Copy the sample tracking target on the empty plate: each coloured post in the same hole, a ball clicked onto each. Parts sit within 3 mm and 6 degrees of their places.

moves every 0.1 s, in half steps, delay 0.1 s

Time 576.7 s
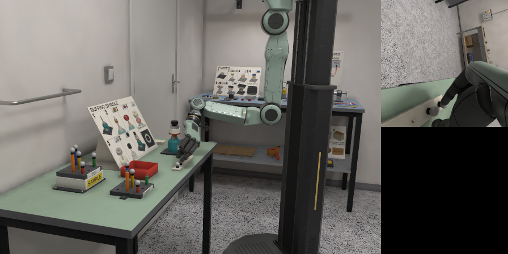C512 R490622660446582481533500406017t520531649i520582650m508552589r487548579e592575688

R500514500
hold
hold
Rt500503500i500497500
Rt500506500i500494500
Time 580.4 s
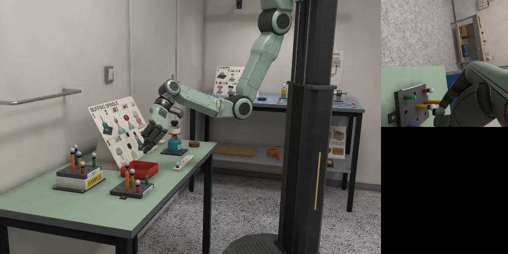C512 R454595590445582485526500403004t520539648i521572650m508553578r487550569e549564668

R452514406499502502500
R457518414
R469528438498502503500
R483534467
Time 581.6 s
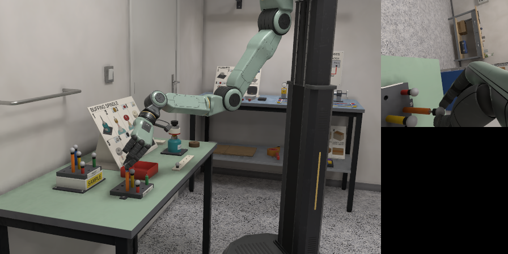C512 R445603573444581485525500403004t520539648i521572650m508553578r487550569e538555656

R499510502
R500508500
R500502500
hold
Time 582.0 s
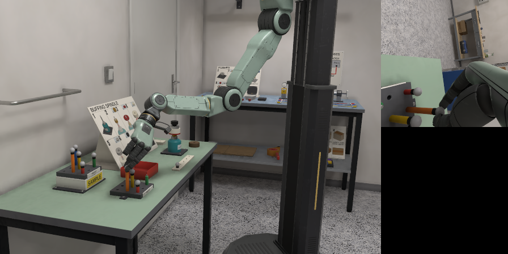C512 R445604573444581485525500403004t521539649i521572650m508553578r487550569e538555656

hold
R499502502497500498500t500509497i501491497
R499506502494500498500t500515495i502485495r500500501
R499510502494500498500t501520493i503480492r500501500
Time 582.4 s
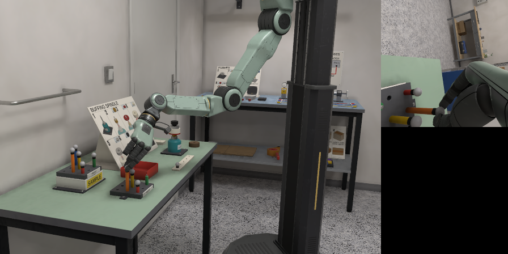C512 R445605574444581483525496403003t520540648i521572650m508553578r487550569e538555657

R501516503494500498500m500500499r500501499
R501520503t503519494i504479493m500500498
R502524501
R502524501r500500499
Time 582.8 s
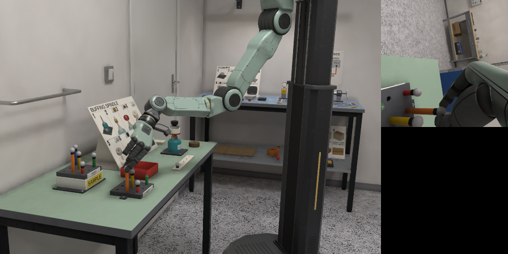C512 R445606574444581481524494403002t517541648i522571650m508553577r486551568e538555657

R500518500499500497500
R498496499t505515495i501486494m500501499
R500484500502500501500t501506498i500495498
R497486501t500503499i500497499m500500501
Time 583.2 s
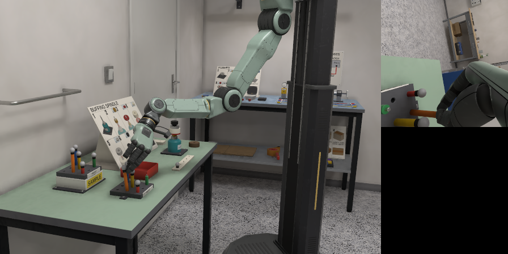C512 R445606574445581481524494403000t520550646i523561647m508554576r487551568e539556658

Rt500502500i500498500m500500501
Rt500494503i499506503m499498514r500497512
Rt500498502i499502502
Rt500500502i500500502
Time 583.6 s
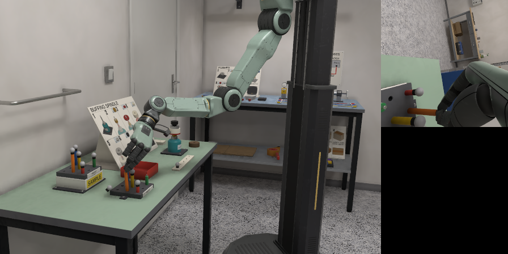C512 R445606574445581481524494403000t520546648i522565650m508552588r487548578e538555657

Rt500503500i500497500
Rt500504500i500497500
Rt501505498i501494498
Rt500506498i501492498m500500497r500500498
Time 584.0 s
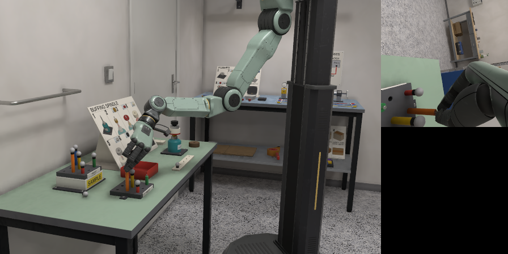C512 R445606574445581481524494403000t519550648i522562650m507552590r487548579e538555657

Rm501500496r500500497
Rt501504499r500500496
Rm500500496r500500496
Rm500500496
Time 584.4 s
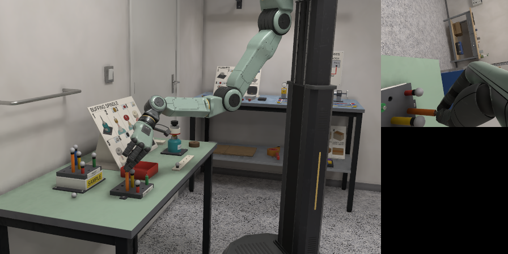C512 R445606574445581481524494403000t519549648i523561650m508552584r487548575e538555657

Rr500501497
hold
hold
hold
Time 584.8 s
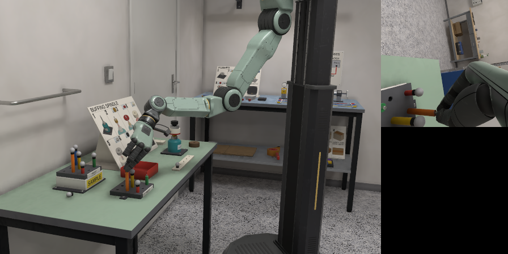C512 R445606574445581481524494403000t518549648i523561650m508552582r487549572e538555657

hold
hold
hold
Rr500500501
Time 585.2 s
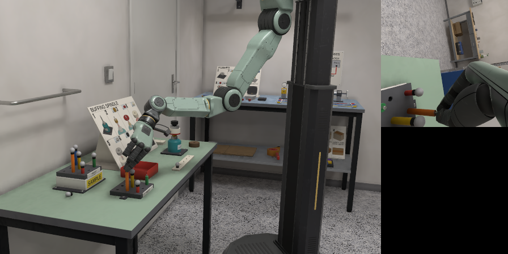C512 R445606574445581481524494403000t518549648i523561650m508552582r487549572e538555657

hold
hold
hold
hold
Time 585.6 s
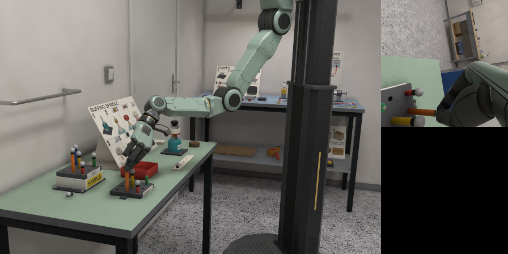C512 R445606574445581481524494403000t518549648i523561650m508552582r487549573e538555657

Rm500500501
hold
R500492500t502504499i501496499r500500501
R500472500t501496500i499505500m500500503r500499503
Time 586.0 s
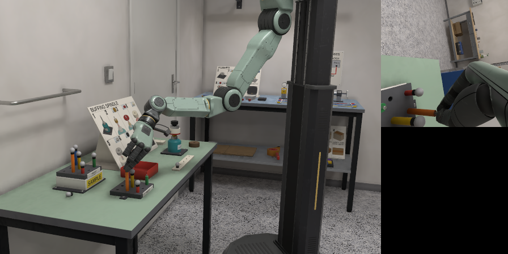C512 R445605574445581481524494403000t518548648i522562650m508552583r487549573e538555657

R508468513t501487501i498515501m500500505r500499505
R523482542501504498500t501484500i497518501m500500506r500499505
R537504568501506498500i498520500
R544516582503506499500i499509499r500500502
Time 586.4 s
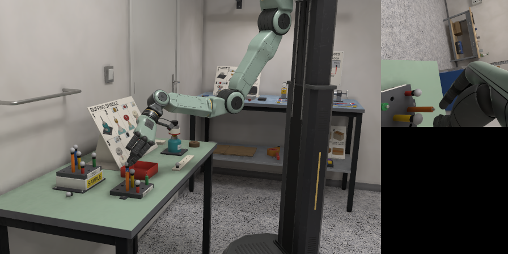C512 R450601582445582483522495403013t519533649i520579651m508552589r487548579e545561663

R547524589504506498500
R548526590504506498500
R547526591501506498500
R547524591501506498500
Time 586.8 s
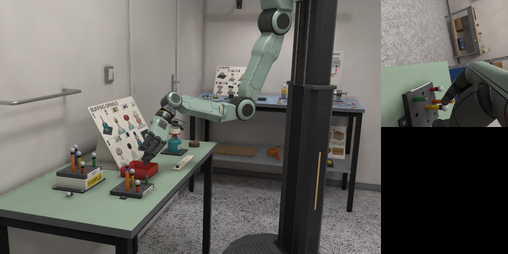C512 R461607602445583487518496402017t519531648i520581650m508552590r487548580e559569675

R549522593504506498500
R549520593504506498500
R549520593504506498500
R549520593504508498500
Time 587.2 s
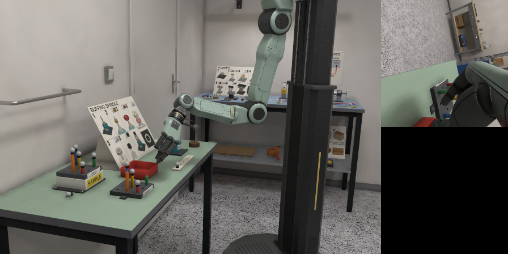C512 R473611625446584491513498401017t519531648i520581650m508552590r487548580e575574684

R548518594504508498500
R547518591504506498500
R545520585504506498500
R538522573504506498500
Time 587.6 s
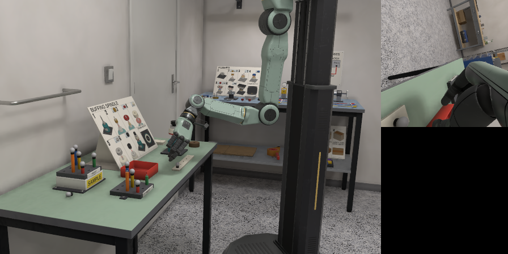C512 R484615644447584495508499400017t519531648i520581650m508552590r487548580e590575689

R526518551
R512510522
hold
hold
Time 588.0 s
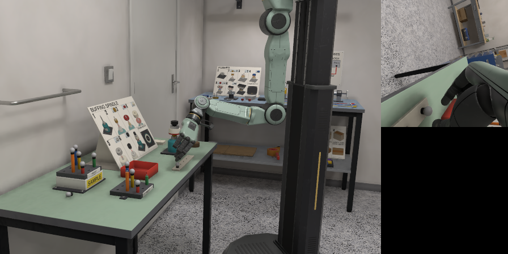C512 R486617649447585496508500400017t519531648i520581650m508552590r487548580e595575689

hold
R500516500
R500530500
R502532501
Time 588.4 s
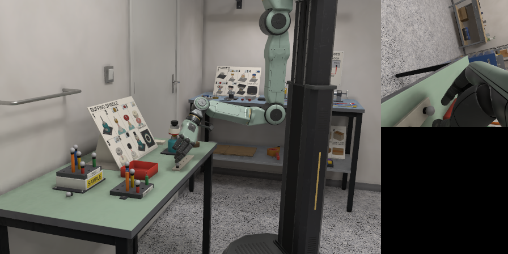C512 R486621649447585496508500400017t519531648i520581650m508552590r487548580e595575689

R502524501
R500514500
R500504500
hold
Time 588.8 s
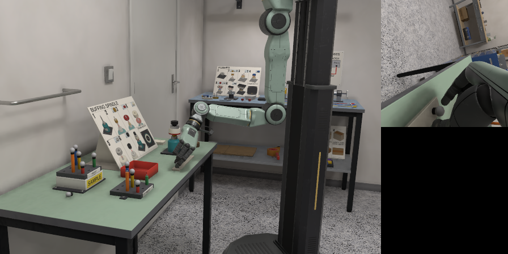C512 R486624649447585496507500400017t519531648i520581650m508552590r487548580e595575689

Rt500502500i500497500
Rt500505500i500494500
Ri500494500
Rt500504500i501493500
Rt500504500i501494500
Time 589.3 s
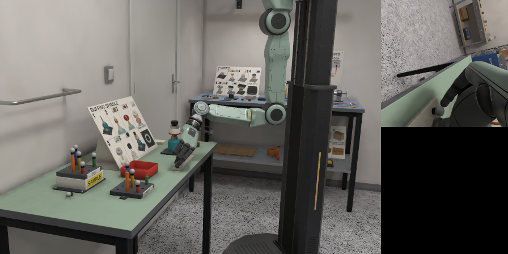C512 R486624649447585496507500400009t519536648i521575651m508552590r487548580e595575689

Ri501494500
Rt500504500i501493500
Rt500501500i500496499
Rt501505498i501494497m500500497r500500497
